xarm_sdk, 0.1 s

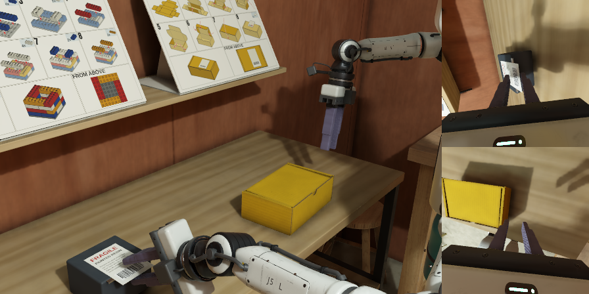R 472 -199 134, 1 20 -98, -3 -98 -20, 34. L 551 476 84, 86 -7 -51, -51 4 -86, 29. Base. Camera 6 985 618, 53 -76 -37, -82 -58 1
right.set_servo_cartesian([472.1, -199.4, 134.0, -168.2, 0.0, -1.7])
right.set_gripper_position(228)
left.set_servo_cartesian([551.3, 476.2, 83.6, -120.7, -0.2, -94.3])
left.set_gripper_position(190)
base.move(0.0, 0.0, 0.0)

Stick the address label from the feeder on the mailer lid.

left.set_servo_cartesian([551.1, 476.2, 83.5, -120.7, -0.1, -94.3])
left.set_gripper_position(0)
base.move(0.1, 0.0, 0.0)
